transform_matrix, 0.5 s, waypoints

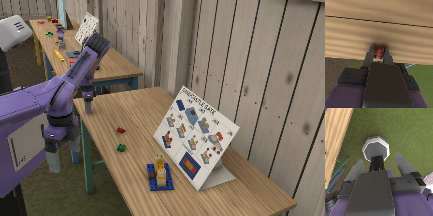R 341 -109 1011, 0 0 -100, 0 -100 0, 94. L 8 596 759, 0 0 -100, 62 -79 0, 30. Base. Camera 779 -699 1551, -22 86 -46, 96 28 6
right matrix: 1.000 0.001 0.001 0.341 0.001 -1.000 0.000 -0.109 0.001 0.000 -1.000 1.011; gripper: 0.094
left matrix: 0.786 0.619 -0.001 0.008 0.619 -0.786 0.001 0.596 0.000 -0.001 -1.000 0.759; gripper: 0.030
base: 0.000 0.000 0.000

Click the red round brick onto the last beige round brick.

left matrix: 0.803 0.596 -0.002 0.070 0.596 -0.803 0.004 0.562 0.001 -0.004 -1.000 0.793; gripper: 0.000
